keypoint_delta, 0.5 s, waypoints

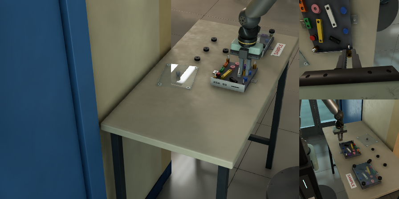R 338 963 1579, 0 100 0, 89 0 -45, 12. Camera 1849, -1 57 82, 100 3 0

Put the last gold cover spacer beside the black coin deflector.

R500512500512501496490501507
